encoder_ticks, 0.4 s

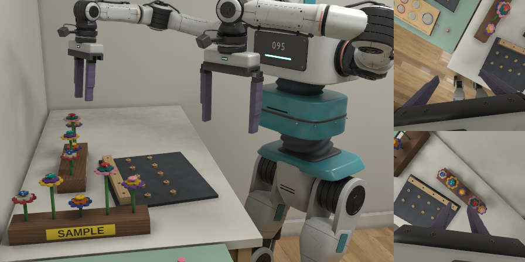R joints 113 54 -108 69 101 -89 8, 558 -428 249, 11 0 -99, 10 -100 1, 48. L joints 113 33 -96 95 -70 95 -108, 460 138 281, 0 0 -100, 17 -99 0, 128. Torso joints 380. Camera 1198 937 602, -60 -74 -30, -78 62 1
3329,2658,818,2829,3196,1033,2138,48,3331,2420,955,3124,1246,3126,814,128,380

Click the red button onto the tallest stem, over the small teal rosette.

3380,2582,835,2879,3253,947,2215,58,3331,2420,955,3125,1246,3126,814,128,380
